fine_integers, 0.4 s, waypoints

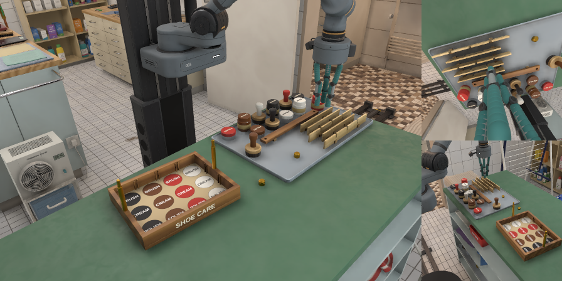R 577 193 123, -2 0 -100, 49 -87 -1, 22. Base. Camera 1103 -699 602, -66 53 -53, 65 76 -5
57676,19291,12273,-30397,-7886,263,2201,0,0,0

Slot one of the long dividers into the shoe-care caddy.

58764,21572,6961,-30286,-8223,22,2197,0,0,0
